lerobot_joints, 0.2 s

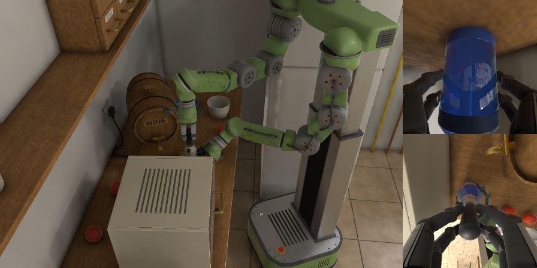R joints -26 33 54 28 65 -154 -163, 582 41 275, 0 0 -100, -27 -96 0, 16, tips 19 -16 147, 18 16 147, -18 16 147, -18 -16 147. L joints -36 -7 20 83 110 71 133, 580 42 83, 83 22 -51, -26 97 0, 79, tips 18 48 147, 18 -47 146, -18 -46 147, -18 46 146. Torso joints 817. Base. Camera 849 1197 1286, -20 -74 -65, -95 30 -4
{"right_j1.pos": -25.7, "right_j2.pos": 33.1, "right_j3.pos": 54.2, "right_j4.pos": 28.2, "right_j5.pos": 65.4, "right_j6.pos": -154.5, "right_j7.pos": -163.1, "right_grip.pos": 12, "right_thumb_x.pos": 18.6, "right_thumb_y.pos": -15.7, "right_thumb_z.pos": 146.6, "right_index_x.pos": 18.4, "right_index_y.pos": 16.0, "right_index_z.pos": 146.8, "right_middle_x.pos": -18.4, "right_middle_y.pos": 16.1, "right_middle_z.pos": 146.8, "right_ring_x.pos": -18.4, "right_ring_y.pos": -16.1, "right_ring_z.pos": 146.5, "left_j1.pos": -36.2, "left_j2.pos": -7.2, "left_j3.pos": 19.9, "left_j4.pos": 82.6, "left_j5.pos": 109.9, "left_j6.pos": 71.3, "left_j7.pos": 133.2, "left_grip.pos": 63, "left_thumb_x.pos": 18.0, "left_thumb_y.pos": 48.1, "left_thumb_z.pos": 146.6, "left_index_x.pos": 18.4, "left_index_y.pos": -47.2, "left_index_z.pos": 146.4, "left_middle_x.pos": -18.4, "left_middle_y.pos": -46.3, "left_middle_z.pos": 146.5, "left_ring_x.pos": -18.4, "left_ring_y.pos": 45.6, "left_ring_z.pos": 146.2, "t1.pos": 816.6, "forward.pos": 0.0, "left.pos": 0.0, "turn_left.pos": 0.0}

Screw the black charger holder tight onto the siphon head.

{"right_j1.pos": -25.6, "right_j2.pos": 33.1, "right_j3.pos": 54.4, "right_j4.pos": 27.8, "right_j5.pos": 65.1, "right_j6.pos": -154.1, "right_j7.pos": -162.0, "right_grip.pos": 6, "right_thumb_x.pos": 18.6, "right_thumb_y.pos": -10.8, "right_thumb_z.pos": 146.6, "right_index_x.pos": 18.4, "right_index_y.pos": 11.1, "right_index_z.pos": 146.8, "right_middle_x.pos": -18.4, "right_middle_y.pos": 11.2, "right_middle_z.pos": 146.8, "right_ring_x.pos": -18.4, "right_ring_y.pos": -11.2, "right_ring_z.pos": 146.5, "left_j1.pos": -36.4, "left_j2.pos": -7.3, "left_j3.pos": 19.8, "left_j4.pos": 82.6, "left_j5.pos": 109.4, "left_j6.pos": 71.1, "left_j7.pos": 133.7, "left_grip.pos": 51, "left_thumb_x.pos": 17.9, "left_thumb_y.pos": 23.1, "left_thumb_z.pos": 143.6, "left_index_x.pos": 19.4, "left_index_y.pos": -10.1, "left_index_z.pos": 140.3, "left_middle_x.pos": -17.4, "left_middle_y.pos": -11.2, "left_middle_z.pos": 139.6, "left_ring_x.pos": -17.4, "left_ring_y.pos": 9.8, "left_ring_z.pos": 138.2, "t1.pos": 816.6, "forward.pos": 0.2, "left.pos": 0.0, "turn_left.pos": 0.0}
